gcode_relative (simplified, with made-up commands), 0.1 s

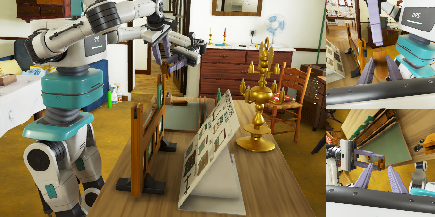R 403 103 332, 5 58 -81, -46 -71 -54, 47. L 408 142 283, -45 -85 -28, -89 39 24, 35. Base. Camera 725 -1309 546, -21 93 -29, 97 23 3

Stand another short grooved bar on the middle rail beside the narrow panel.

T1 G91 G1 X0.2 Y2.5 Z-4.3
T2 G91 G1 X0.0 Y0.0 Z0.0 A0.0 B0.0 C0.0 S0.3
